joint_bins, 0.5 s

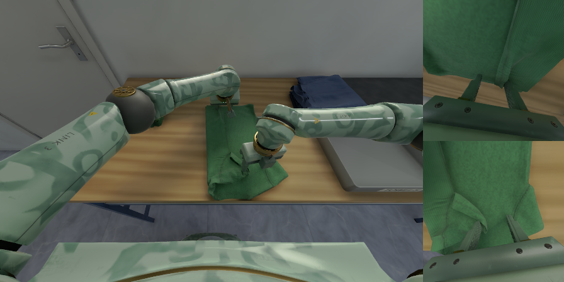R joints 87 42 -95 129 -137 103 44, 364 -141 31, 0 1 -100, 20 -98 -1, 55. L joints 88 -9 -95 44 84 -75 82, 659 -55 25, 43 -4 -90, 0 100 -5, 50. Torso joints 287. Base. Head 0 55. Camera 159 0 471, 57 0 -82, 0 -100 0

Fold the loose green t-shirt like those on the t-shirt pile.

128 134 128 129 129 126 124 128 130 127 123 129 129 137 128 117 128 128 128 128 128 128
